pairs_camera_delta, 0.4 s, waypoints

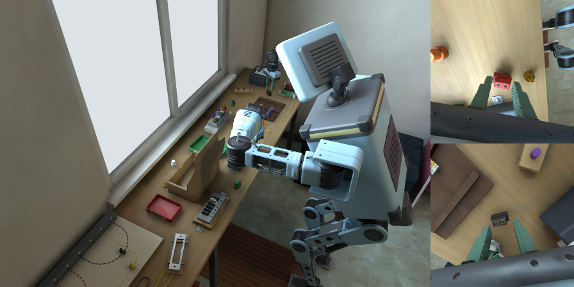R 334 -345 2029, 1 74 67, -46 -59 66, 39. L 180 11 1658, 1 75 66, 57 54 -62, 35. Base. Camera 1941, -1 -74 -67

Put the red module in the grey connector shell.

R: position x=+0 y=+0 z=+0 | L: position x=-1 y=+2 z=+2 rotation rx=+0.2 ry=+0.2 rz=-0.3 grip=-35 | base forward=+0 left=+0 turn_left=+0.0
